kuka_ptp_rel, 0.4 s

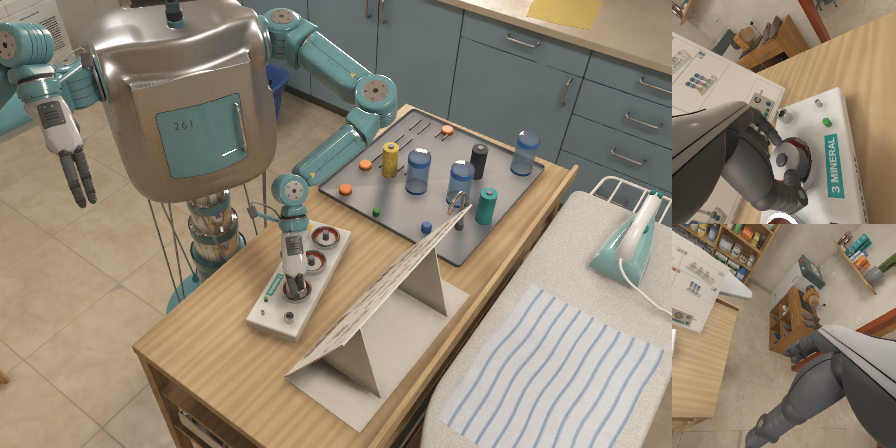R joints 106 52 -51 109 81 -112 49, 442 -273 443, 0 0 -100, 100 0 0, 96, tips 15 -12 123, 21 106 124, 4 106 125. L joints 85 27 -105 100 39 -59 78, 514 61 47, 0 0 -100, -97 26 0, 23, tips 16 -21 107, 17 -73 108, 6 -45 62. Torso joints 365. Base. Camera 1342 -221 1142, -63 29 -72, 43 90 0

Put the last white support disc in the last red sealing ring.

L: PTP_REL {A1 -0.73, A2 -0.22, A3 -0.12, A4 -0.56, A5 -0.73, A6 0.35, A7 0.18}
L: GRIP(7.5)
